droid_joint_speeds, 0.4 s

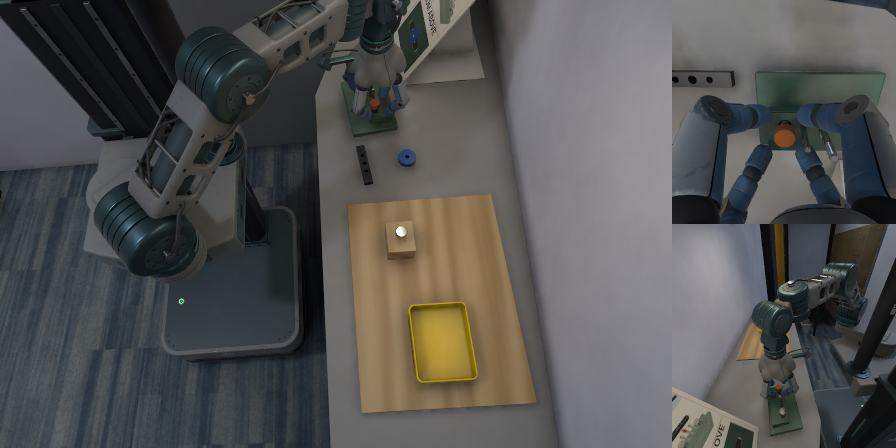R joints -38 -91 45 60 1 75 -13, -123 488 67, 0 0 -100, -78 62 0, 42, tips 0 -30 157, 31 0 157, 0 31 157, -31 0 157. Torso joints 557. Base. Camera 484 412 810, -41 -3 -91, 6 100 -6

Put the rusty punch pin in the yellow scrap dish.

[0.00, 0.00, 0.00, 0.00, 0.00, 0.00, 0.00, 0.84, 0.000, 0.012, 0.000, -0.011, 0.000, 0.000, 0.000, -0.011, 0.000, 0.008, 0.000, 0.002, 0.000, 0.000, 0.000, 0.000]
